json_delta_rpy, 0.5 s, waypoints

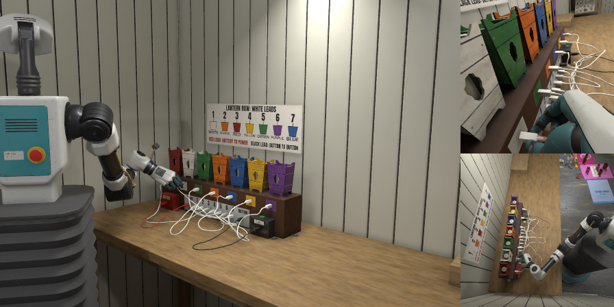R 525 -466 123, 43 -57 -70, -80 -61 1, 0, tips 15 36 124, 16 58 125, 7 44 66, -10 41 58, -21 41 53. Base. Camera -1293 -363 530, 97 -18 -14, -18 -98 0

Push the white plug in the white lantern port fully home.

{"arm": {"position": {"x": 3.8, "y": -2.6, "z": 0.2}, "grip": 0.01, "thumb": {"thumb_x": 3.9, "thumb_y": 25.2, "thumb_z": -11.0}, "index": {"index_x": 4.9, "index_y": -24.1, "index_z": -11.1}, "middle": {"middle_x": 0.0, "middle_y": 1.0, "middle_z": -2.7}, "ring": {"ring_x": -1.0, "ring_y": 1.3, "ring_z": -1.6}, "little": {"little_x": 0.1, "little_y": 0.6, "little_z": -1.3}}}
